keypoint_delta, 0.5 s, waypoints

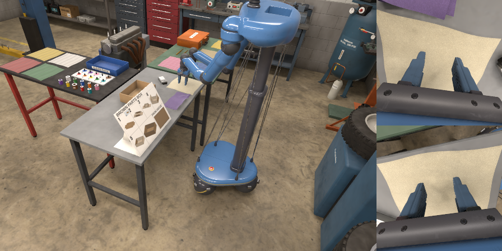R 78 1035 2006, -5 100 2, 91 5 -40, 50. L 11 1036 1873, -5 100 2, -91 -5 40, 50. Base. Camera 1093, 4 62 78, 100 -6 0

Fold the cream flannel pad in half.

R487544505512503495512496495 L490543504511505496512498495 B500500500
